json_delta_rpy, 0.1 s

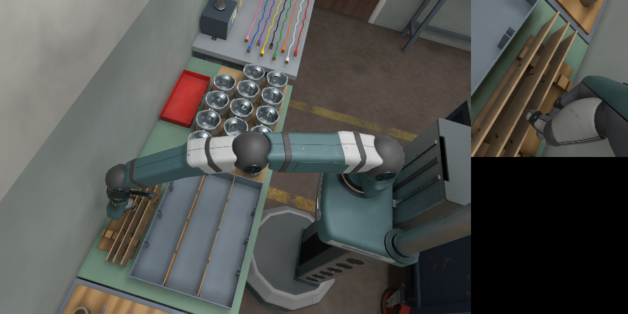R 722 207 89, 7 -52 -85, 30 82 -48, 0, tips 41 52 117, 20 41 116, 5 43 114. Base. Camera 391 491 1069, 3 -51 -86, -96 -27 12

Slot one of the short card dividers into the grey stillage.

{"arm": {"position": {"x": 0.5, "y": 0.8, "z": -9.2}, "rotation": {"roll": 0.0, "pitch": 0.0, "yaw": 0.2}}}
